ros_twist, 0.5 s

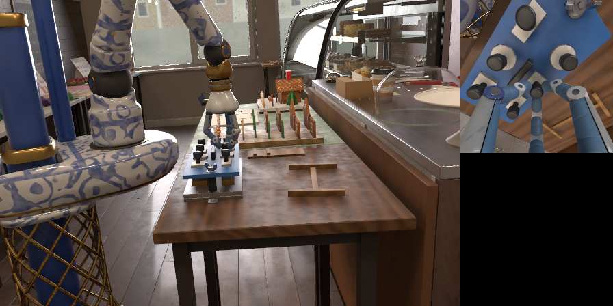R 326 -113 111, 1 0 -100, 96 -29 1, 21, tips 0 -17 146, 16 9 146, -18 11 146. Base. Camera -173 -1152 411, 42 86 -27, 89 -46 -7

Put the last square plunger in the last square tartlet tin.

twist: {linear: {x: 0.000, y: -0.002, z: 0.131}, angular: {x: 0.00, y: 0.00, z: 0.00}}
gripper: {position: 0.060}
thumb: {thumb_x: 0.000, thumb_y: -0.039, thumb_z: 0.000}
index: {index_x: 0.031, index_y: 0.019, index_z: 0.000}
middle: {middle_x: -0.027, middle_y: 0.016, middle_z: 0.000}
cmd_vel: {linear: {x: 0.000, y: 0.000}, angular: {z: 0.000}}
